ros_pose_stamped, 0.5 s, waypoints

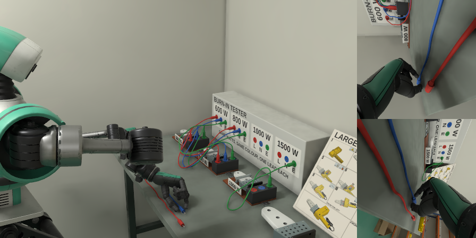R 503 -207 812, -15 -75 -65, 97 -23 4, 9, tips 14 30 124, 15 65 126, 7 43 74, -10 40 66, -21 39 60. L 633 361 813, 20 73 -65, -97 21 -6, 10, tips 14 -29 124, 15 -65 125, 6 -44 74, -10 -40 66, -21 -39 60. Base. Camera -190 -1165 1559, 55 76 -34, 81 -59 -2
right_pose: {position: {x: 0.5033, y: -0.2068, z: 0.8123}, orientation: {x: 0.718, y: 0.555, z: -0.316, w: 0.276}}
right_gripper: {position: 0.0093}
right_thumb: {thumb_x: 0.0144, thumb_y: 0.0298, thumb_z: 0.1237}
right_index: {index_x: 0.0150, index_y: 0.0649, index_z: 0.1256}
right_middle: {middle_x: 0.0067, middle_y: 0.0432, middle_z: 0.0740}
right_ring: {ring_x: -0.0102, ring_y: 0.0404, ring_z: 0.0663}
right_little: {little_x: -0.0211, little_y: 0.0387, little_z: 0.0598}
left_pose: {position: {x: 0.6331, y: 0.3610, z: 0.8125}, orientation: {x: -0.578, y: 0.700, z: 0.241, w: 0.343}}
left_gripper: {position: 0.0098}
left_thumb: {thumb_x: 0.0141, thumb_y: -0.0294, thumb_z: 0.1239}
left_index: {index_x: 0.0150, index_y: -0.0648, index_z: 0.1254}
left_middle: {middle_x: 0.0062, middle_y: -0.0435, middle_z: 0.0743}
left_ring: {ring_x: -0.0097, ring_y: -0.0403, ring_z: 0.0661}
left_little: {little_x: -0.0215, little_y: -0.0391, little_z: 0.0600}
base: {forward: 0.0000, left: 0.0000, turn_left: 0.000}

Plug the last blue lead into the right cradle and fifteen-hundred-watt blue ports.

right_pose: {position: {x: 0.5045, y: -0.2083, z: 0.8072}, orientation: {x: 0.717, y: 0.556, z: -0.316, w: 0.276}}
right_gripper: {position: 0.0000}
right_thumb: {thumb_x: 0.0155, thumb_y: 0.0344, thumb_z: 0.1244}
right_index: {index_x: 0.0161, index_y: 0.0577, index_z: 0.1257}
right_middle: {middle_x: 0.0066, middle_y: 0.0439, middle_z: 0.0736}
right_ring: {ring_x: -0.0104, ring_y: 0.0399, ring_z: 0.0659}
right_little: {little_x: -0.0207, little_y: 0.0386, little_z: 0.0598}
left_pose: {position: {x: 0.6332, y: 0.3615, z: 0.8075}, orientation: {x: -0.578, y: 0.700, z: 0.241, w: 0.342}}
left_gripper: {position: 0.0023}
left_thumb: {thumb_x: 0.0155, thumb_y: -0.0336, thumb_z: 0.1240}
left_index: {index_x: 0.0162, index_y: -0.0584, index_z: 0.1255}
left_middle: {middle_x: 0.0061, middle_y: -0.0438, middle_z: 0.0740}
left_ring: {ring_x: -0.0097, ring_y: -0.0397, ring_z: 0.0657}
left_little: {little_x: -0.0213, little_y: -0.0392, little_z: 0.0600}
